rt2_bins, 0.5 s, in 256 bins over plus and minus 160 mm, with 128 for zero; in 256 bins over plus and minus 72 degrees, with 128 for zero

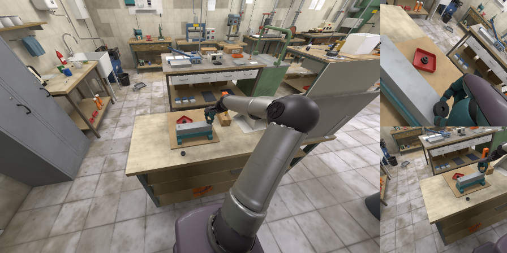R 623 -103 151, -1 1 -100, 96 27 -1, 14, tips 13 25 124, 15 65 126, 7 45 63, -10 42 56, -22 42 51. Base. Camera 22 137 709, 71 -14 -69, -19 -98 0

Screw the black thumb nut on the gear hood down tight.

0 128 128 128 128 128 61 255 129 129 128 128 128 128 128 128 128 127 129 128 128 128 128 128 128 128
